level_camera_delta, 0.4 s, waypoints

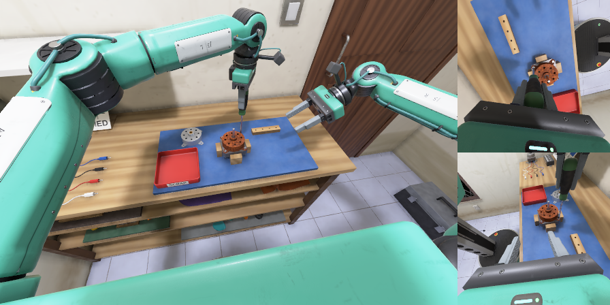R 209 347 418, -80 58 -14, -18 -1 98, 60. L 48 329 498, 0 100 -1, -30 -1 -95, 29. Base. Head -10 50. Camera 549, 0 77 64, 100 0 0

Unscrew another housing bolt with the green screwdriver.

R500500500 L500502500501385500471 B500500500
